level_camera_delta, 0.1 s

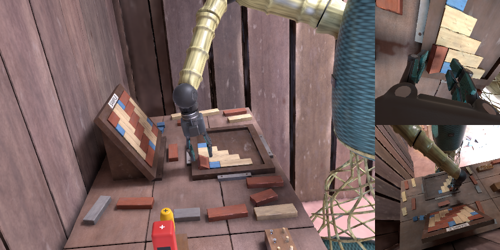R -7 566 979, 15 99 0, 99 -15 1, 54. Base. Camera 642, -4 42 91, 99 10 0

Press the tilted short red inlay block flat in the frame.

R500500499500500500500 B500500500
